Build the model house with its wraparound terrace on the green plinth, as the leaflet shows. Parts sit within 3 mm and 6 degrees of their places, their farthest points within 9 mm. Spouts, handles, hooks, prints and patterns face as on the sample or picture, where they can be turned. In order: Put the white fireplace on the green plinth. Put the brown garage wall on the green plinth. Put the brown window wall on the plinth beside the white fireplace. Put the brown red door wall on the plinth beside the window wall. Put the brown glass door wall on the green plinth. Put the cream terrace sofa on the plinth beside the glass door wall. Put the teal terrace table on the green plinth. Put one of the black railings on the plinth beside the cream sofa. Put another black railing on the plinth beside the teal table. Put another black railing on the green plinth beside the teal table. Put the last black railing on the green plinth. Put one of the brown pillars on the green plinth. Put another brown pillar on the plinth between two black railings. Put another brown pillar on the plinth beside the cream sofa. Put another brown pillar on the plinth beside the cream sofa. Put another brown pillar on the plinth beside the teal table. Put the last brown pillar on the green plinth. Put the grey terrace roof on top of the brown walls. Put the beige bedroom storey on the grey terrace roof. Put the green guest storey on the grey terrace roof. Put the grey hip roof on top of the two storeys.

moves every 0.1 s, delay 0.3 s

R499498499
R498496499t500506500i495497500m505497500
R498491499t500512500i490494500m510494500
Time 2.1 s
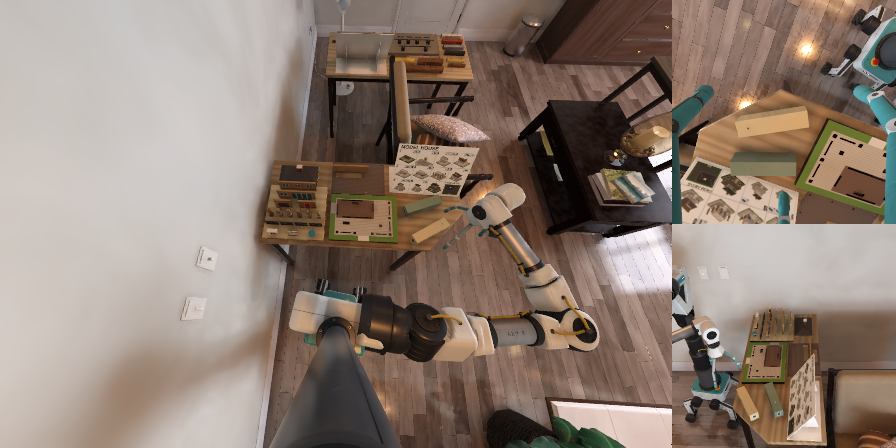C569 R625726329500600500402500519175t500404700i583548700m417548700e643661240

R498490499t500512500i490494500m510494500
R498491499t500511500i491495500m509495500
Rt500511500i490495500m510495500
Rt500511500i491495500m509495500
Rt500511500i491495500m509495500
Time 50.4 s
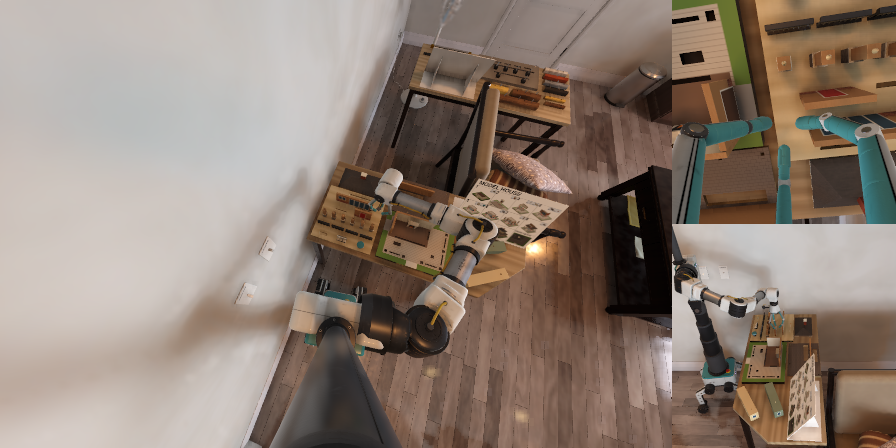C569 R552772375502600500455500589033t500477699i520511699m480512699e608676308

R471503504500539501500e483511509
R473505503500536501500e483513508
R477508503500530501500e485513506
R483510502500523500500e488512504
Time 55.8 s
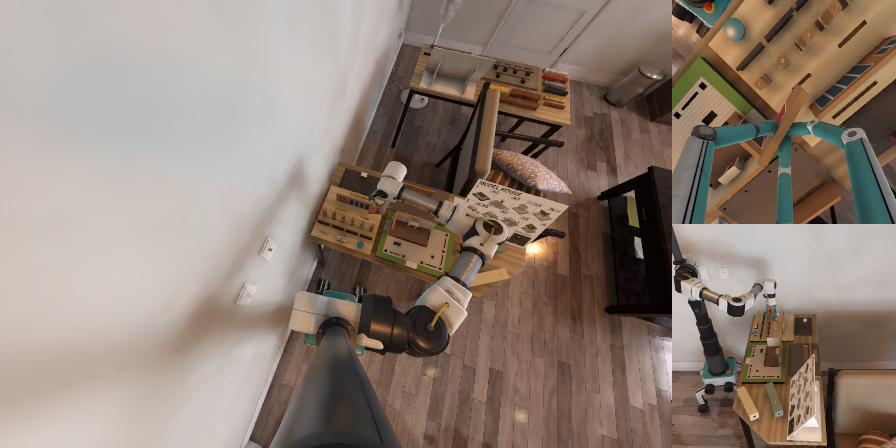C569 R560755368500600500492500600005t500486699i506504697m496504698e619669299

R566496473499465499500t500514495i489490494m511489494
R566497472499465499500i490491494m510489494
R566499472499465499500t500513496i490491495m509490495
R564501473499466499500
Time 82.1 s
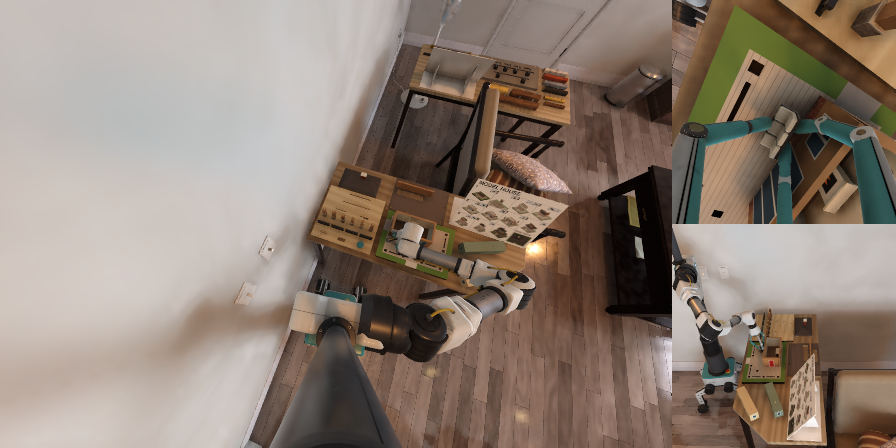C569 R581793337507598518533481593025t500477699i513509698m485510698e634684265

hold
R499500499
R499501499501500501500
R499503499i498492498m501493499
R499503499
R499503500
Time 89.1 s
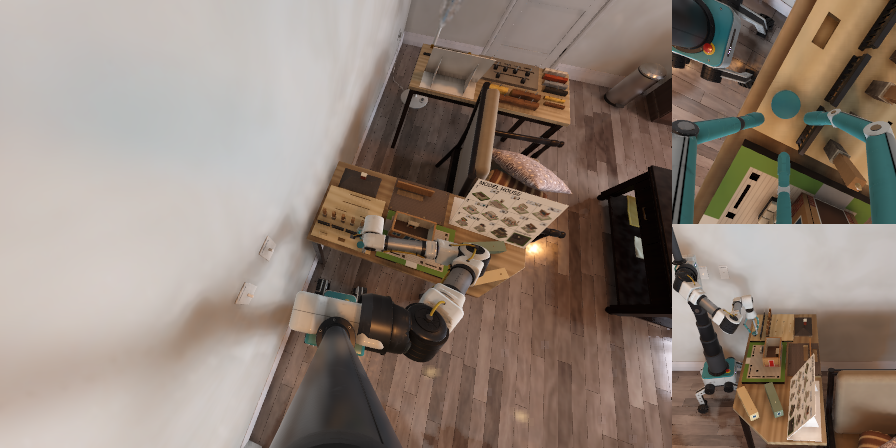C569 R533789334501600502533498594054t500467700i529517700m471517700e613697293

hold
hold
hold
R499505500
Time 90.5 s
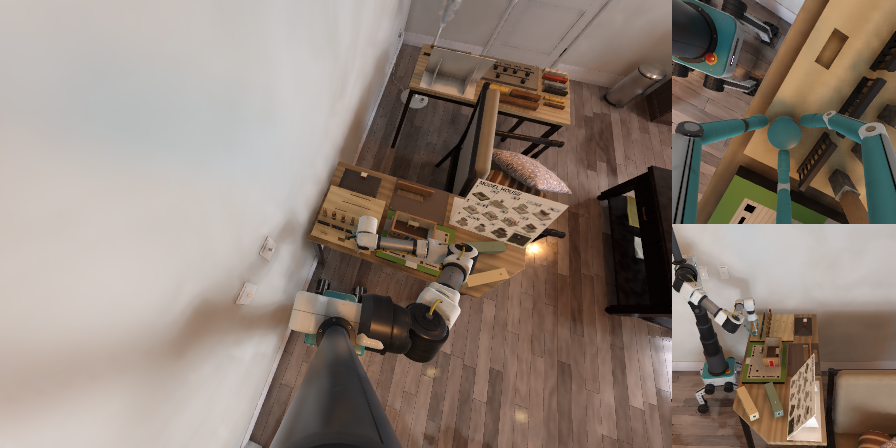C569 R530797333500600500533500594041t500474699i523513700m476513699e609702293

Rt500510497i487493496m513493496
Rt500515495i480489493m519489493
Rt500513496i483490494m517490494
R499494499t500511497
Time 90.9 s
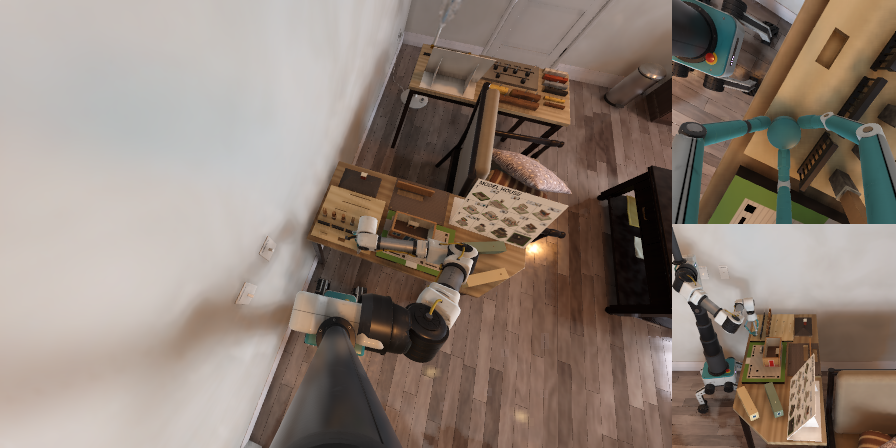C569 R530797333500600500533500594035t500476699i521512699m479512699e609702293

R499487499
R499477500i484491495m516490495
R499471500
R498476499
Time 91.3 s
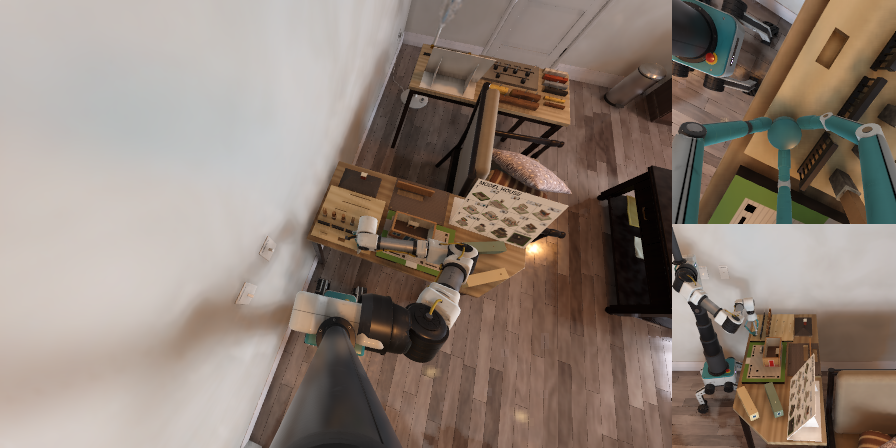C569 R530796333500600500533500594034t500478698i520512699m479512699e609701293

hold
R499493499
Rt500510498
hold
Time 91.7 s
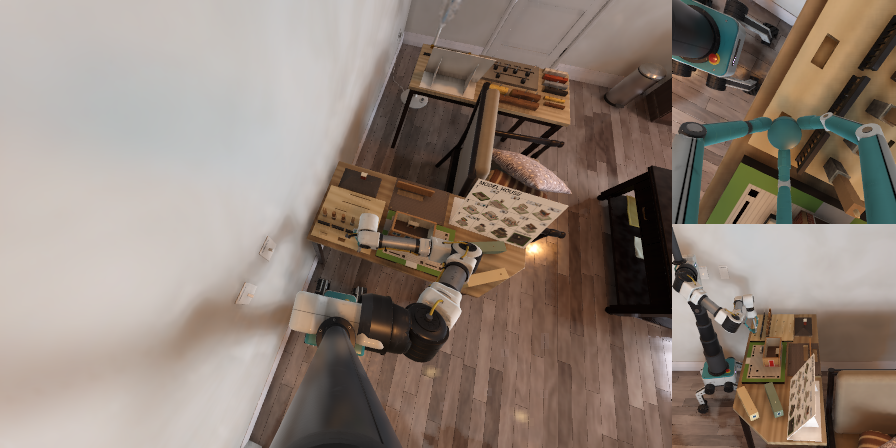C569 R530789333499600500533500594034t500478698i520512699m479512699e611699294

hold
R509499497t500510497i485493495m514492495
R521499496i486493496m514493496e517490488
R540498493t500509498e530483476
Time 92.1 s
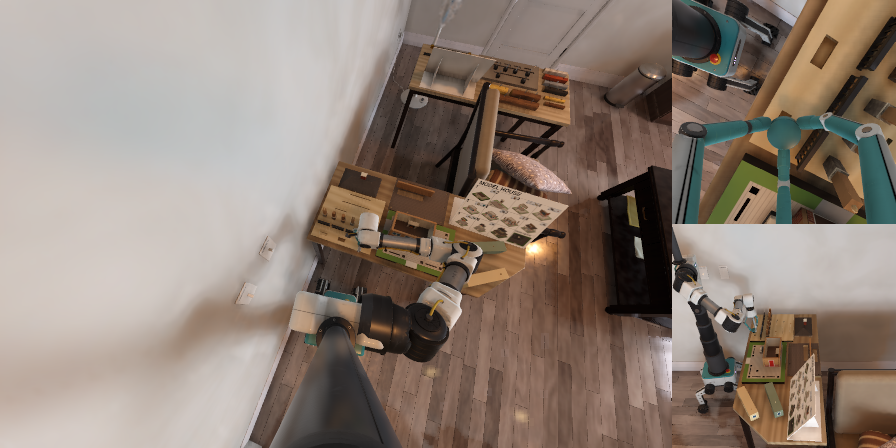C569 R530788333500600500533500594034t500477699i520511699m479512699e611699294

R554498490t500509498m514492496e538478466
R565498488e543476456
R570498487e542474452
R572498487e540473450
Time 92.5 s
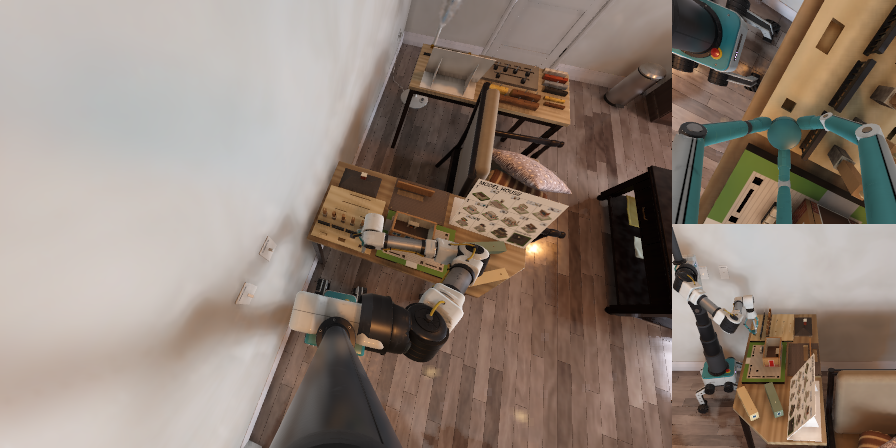C569 R540788332500600500533500594034t500477699i520512699m479512699e618695288

R572497487501500499500t500508498i487493496e536471450
R572497487m513493496
R572497487i487494496
R573498487
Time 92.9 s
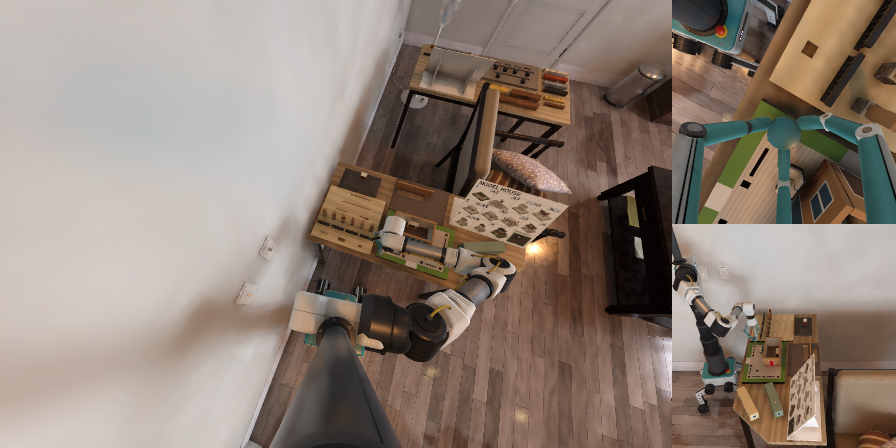C569 R561788329499600500533500594034t500477699i520512699m479512699e630687274

R573498487
R572498487
R572498487
R570499487
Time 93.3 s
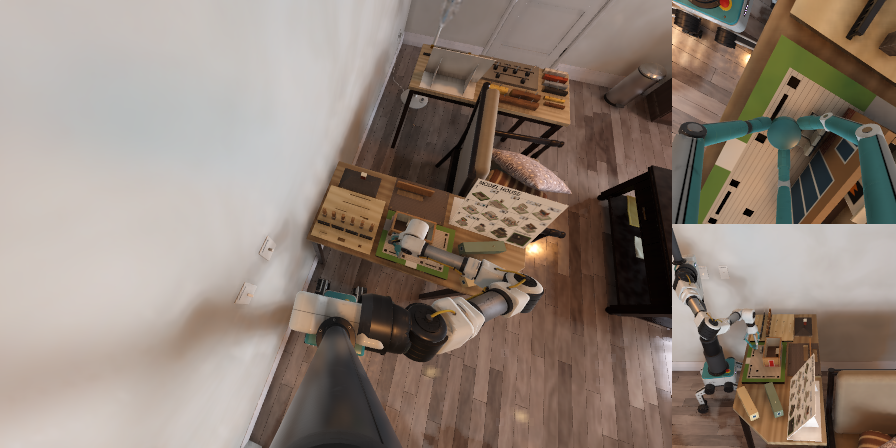C569 R587787325500600501533499594034t500477699i520512699m479512699e637679260

R568500488
R565501489
R562504489
R552507490
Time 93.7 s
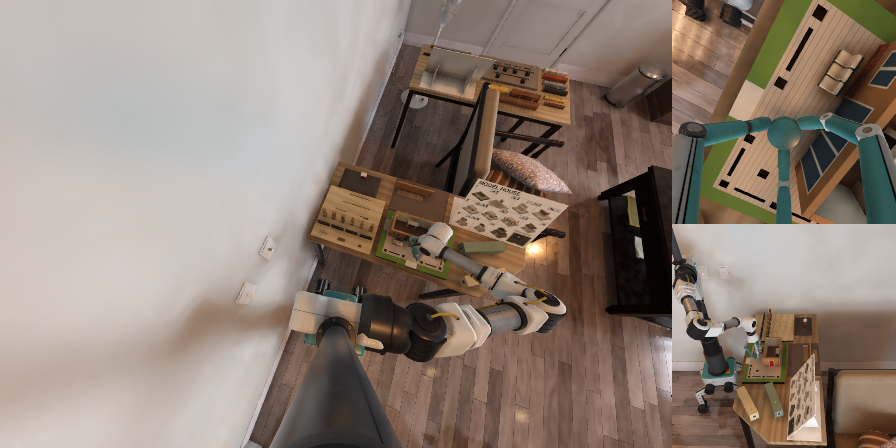C569 R606788322500600501533499594034t500477699i520512699m479512699e641672248

R539510492501500499500
R524508495e501496497
hold
hold
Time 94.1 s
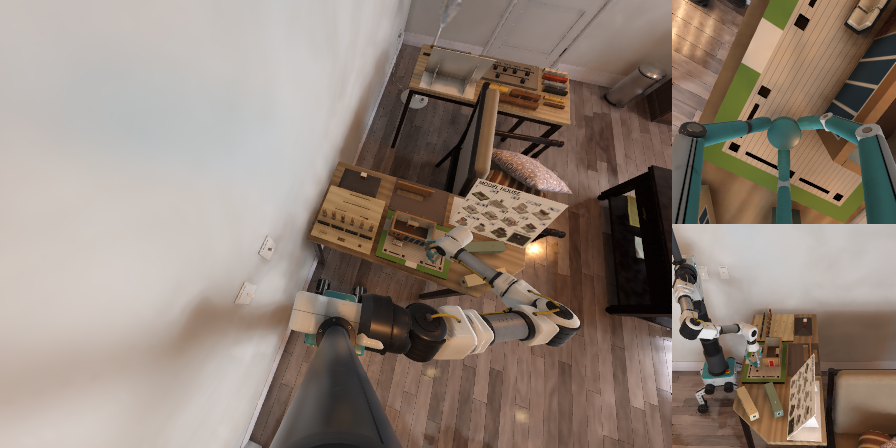C569 R623790319500600501533499594034t500477699i520512699m479512699e642669242

hold
hold
hold
hold
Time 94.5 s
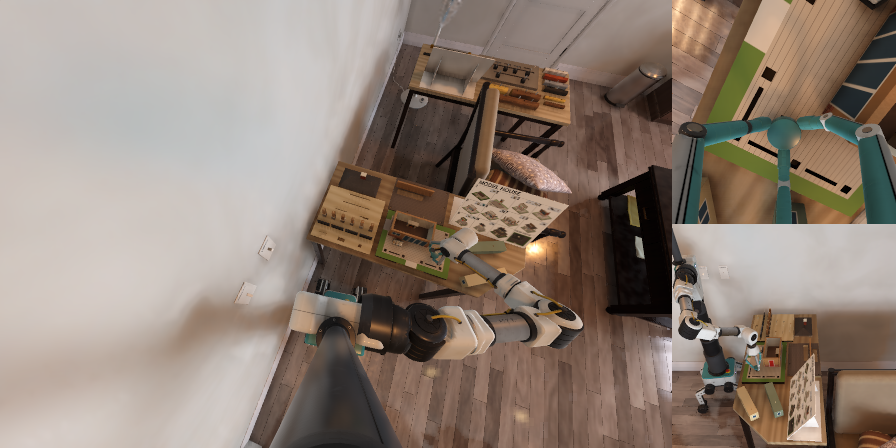C569 R626791319501600502533498594034t500477699i520512699m479512699e642668242

hold
hold
R498498499
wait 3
R498499499
R498500499
R498502499
R499504499
R499505500
R499504500
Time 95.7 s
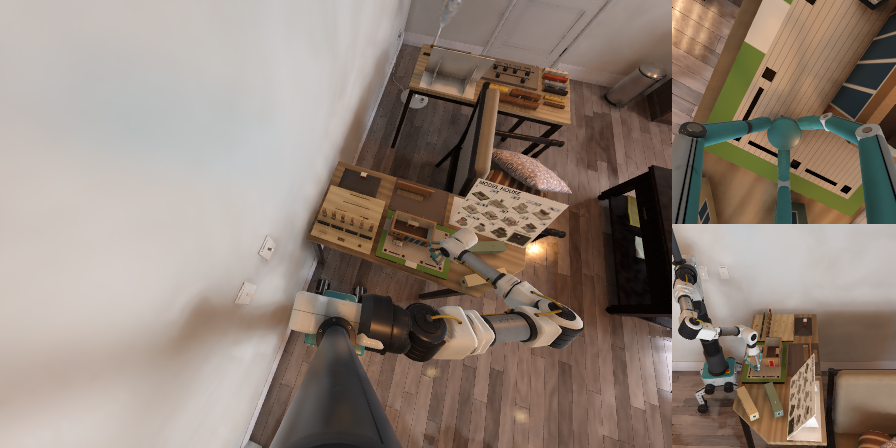C569 R626791319501600502533498594034t500477699i520512699m479512699e642668242

R499503500
R499503499t500511497i483491494m518491494
R499507498t500521493i471484488m530484488
R498510498t500528490i464479483m537479483
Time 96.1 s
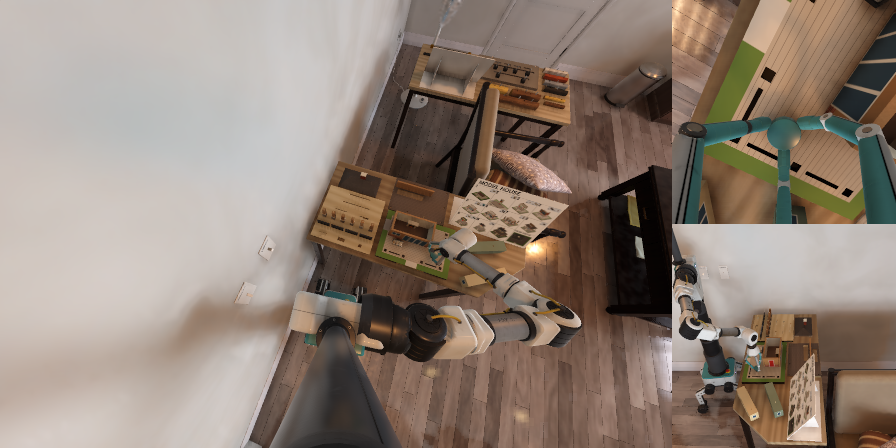C569 R626793319501600502533498594034t500477699i520512699m479512699e642668243

R498512498i463479483m538479482
R498512499t500527490i462479482m539478481
R499510499m539477481
R498509499499500500500t500528490
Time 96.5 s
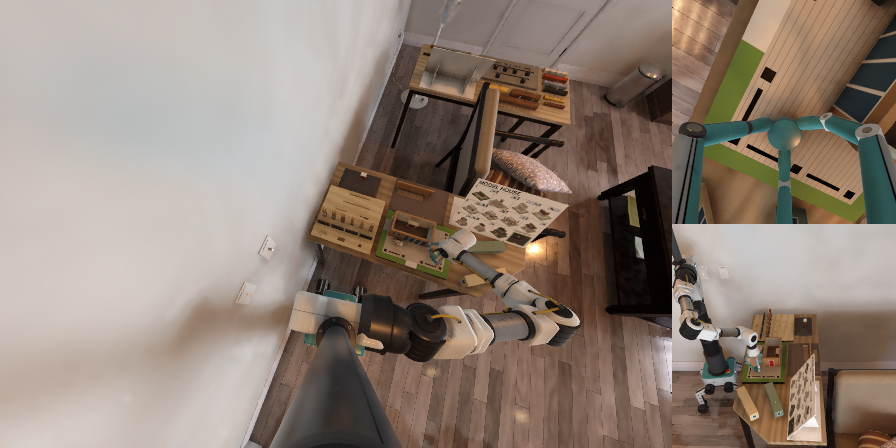C569 R626794319501600502533498594033t500479698i519512698m480513698e642669244

Rt500529489i462478482m538477482
hold
R499509498
hold
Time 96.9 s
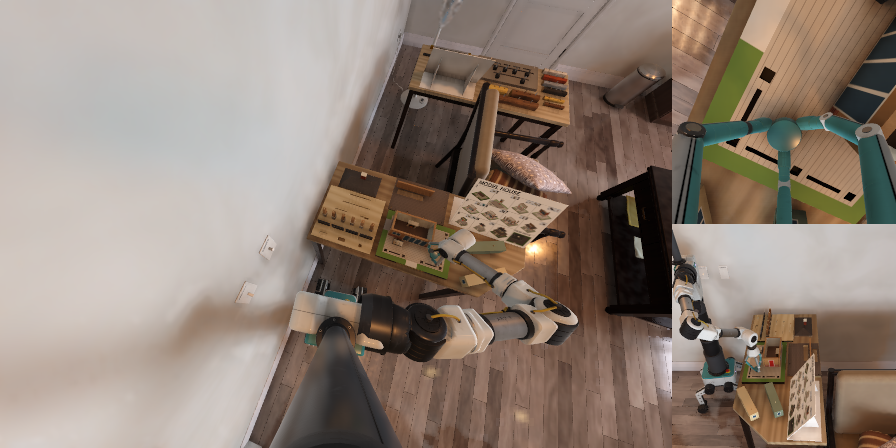C569 R627795319501600502533498594032t500478697i519511698m479512698e643670245

R499508498
R498504498
R498500499500500500500t500522493i471483488m530483488
R498499499t500508498i490494497m511494497
Rt500499500i500500501m499500500
Rt500499500i501500500m499500500
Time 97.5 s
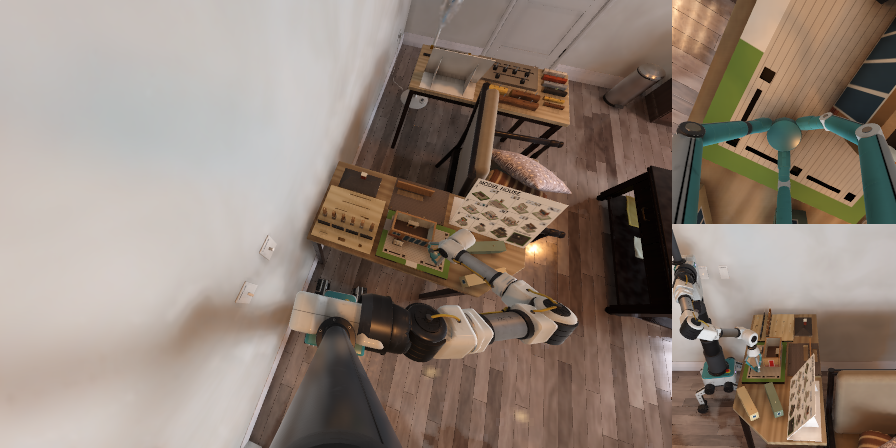C569 R627795319501600502533498594033t500478697i519511698m479512698e643670244

Rt500499500i501501500m499500500
Rt500498500i501501499m499501500
Rt500496500i503502500m497502500
hold
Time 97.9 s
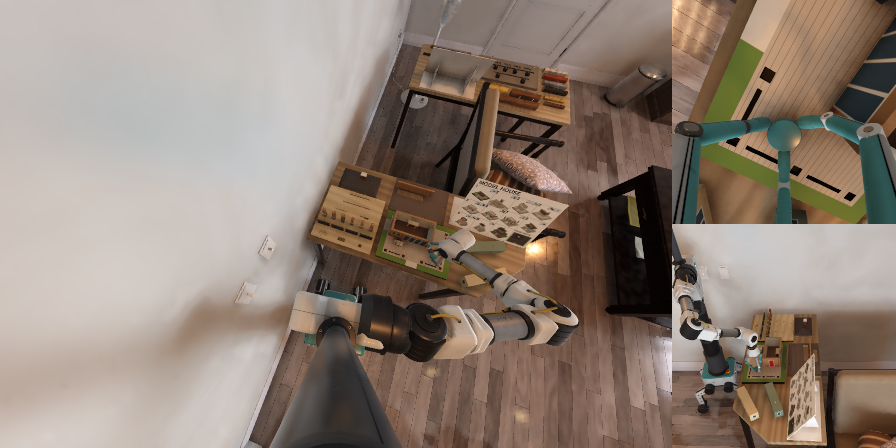C569 R626795319501600502533498594038t500476697i522512699m477513699e642670243

Ri504502500m497501500
Rt500498501i503502500m498501500
Rt500497502i503502501m498501501
Rt500497502
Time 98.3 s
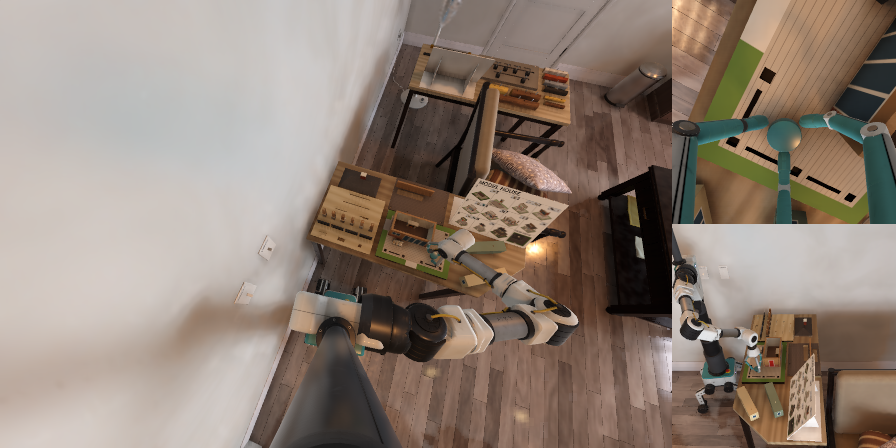C569 R626795319501600502533498594045t500472697i525514698m474515699e642670243

Rt500498501
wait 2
R499489500
R499480500
R496476502
R490478503t500503500i498499500m503499500
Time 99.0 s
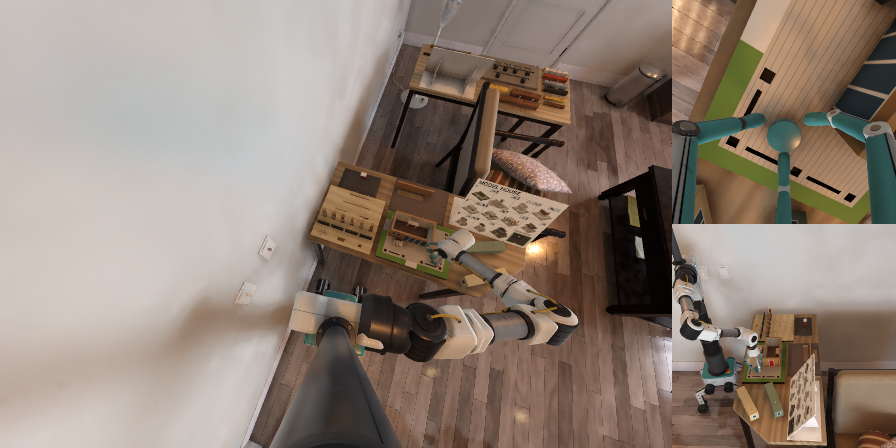C569 R626795319501600502533498594052t500468700i528516699m472516700e642669243

R475483508t500508500i493496500m508496500
R459488512t500503499i496498499m504498499
R444492517t500513496i483490495m517490495
R435494520t500504500i497498500m503498500
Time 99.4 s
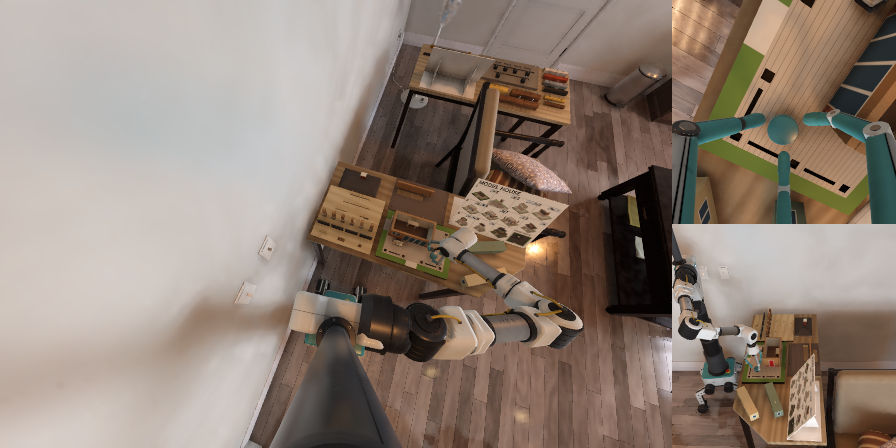C569 R625789319501600502533498594048t500470700i527516699m474515700e642668242

R430495522i500500502m500500502e492516538
R428496522499500501500t500503500i495497500m505497499
R428496522t500515495i479488492m521488492
R428496522t500499501i502501501m497501501
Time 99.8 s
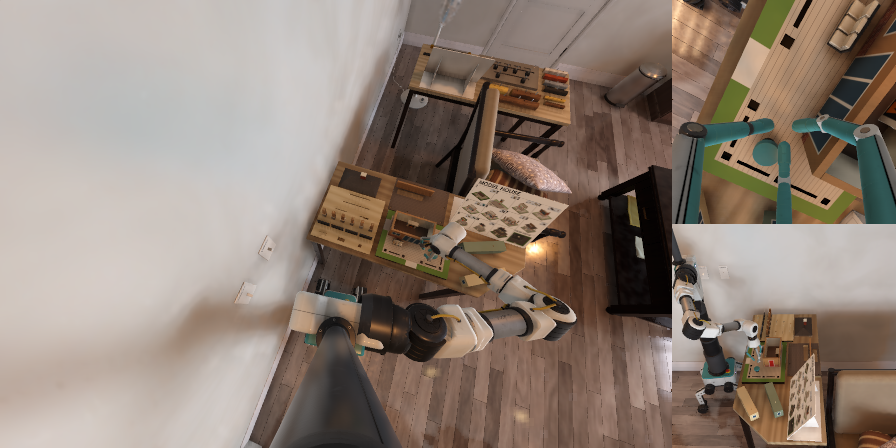C569 R609786324501600502533498594026t500480698i516510698m484509698e640672250

R428496522m489506504
R428497522
R429497522e475521547
R430497522e472519548
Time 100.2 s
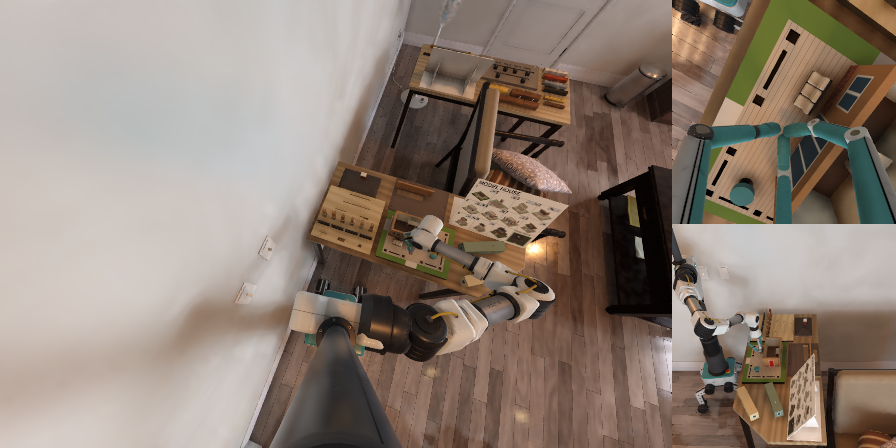C569 R587786331500600501533499594015t500484698i511506697m489506697e636679265

R431498522e469518548
R432500521
R435502519
R439504518
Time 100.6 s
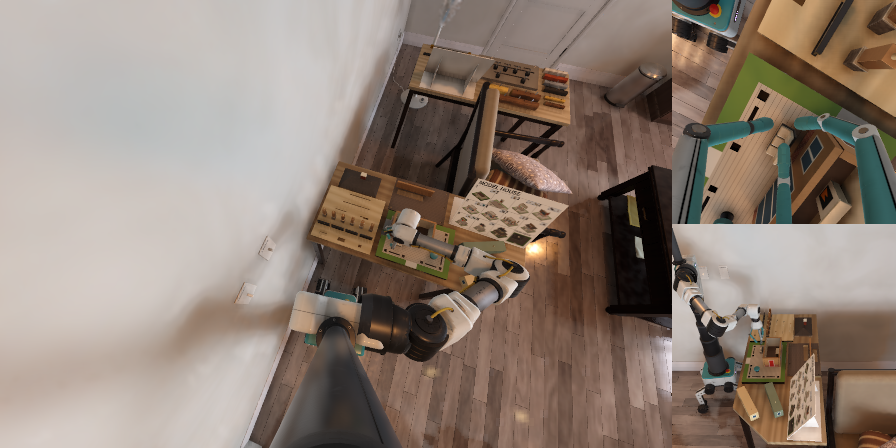C569 R566785338500600501533499594029t500479700i518510700m482510699e627685280

R449507515500500501500
R460510511
R475508507
R487505503500500500500
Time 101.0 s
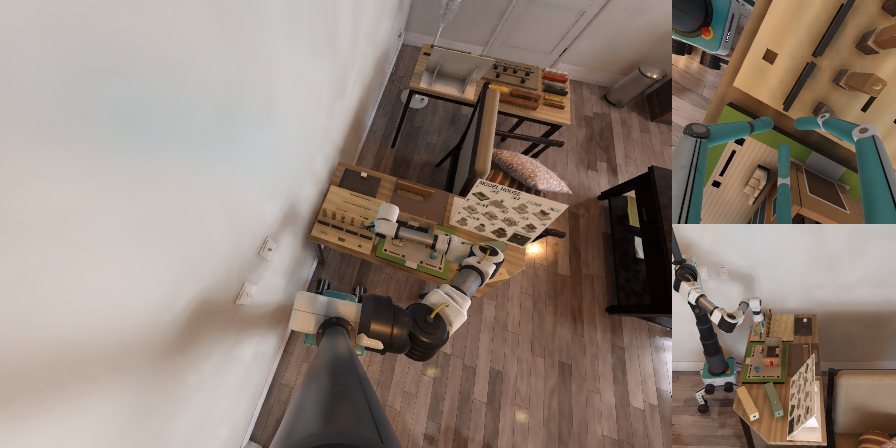C569 R546786344500600500533499594029t500479700i518510700m482510699e616692293

hold
hold
hold
hold
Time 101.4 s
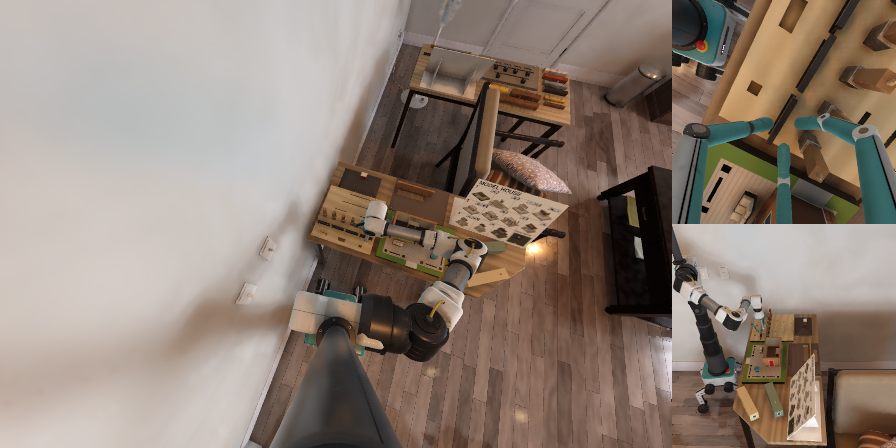C569 R539789346500600500533500594029t500479700i518510700m482510699e612694296

hold
hold
R500499499
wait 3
R499505500
R499511500e499501500
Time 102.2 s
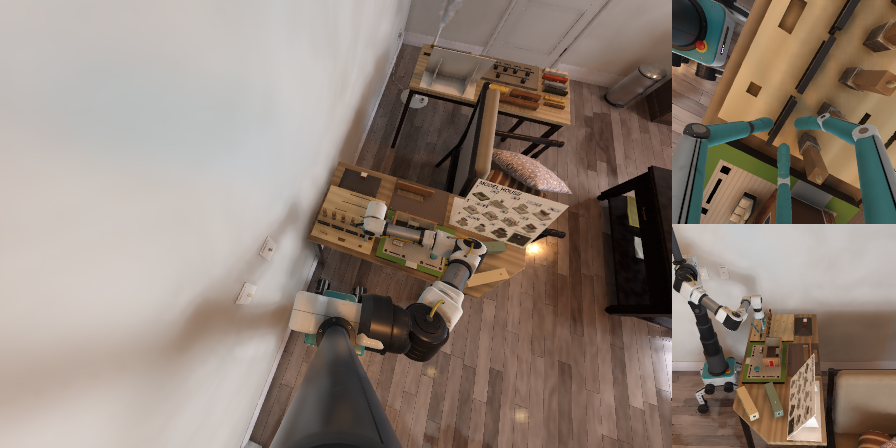C569 R539789346500600500533500594029t500479700i518510700m482510699e612694296

R499516499
R499517499t500503500i497498500m502499500
R498512498t500505500i495497500m504498500
Rt500505500m504498500
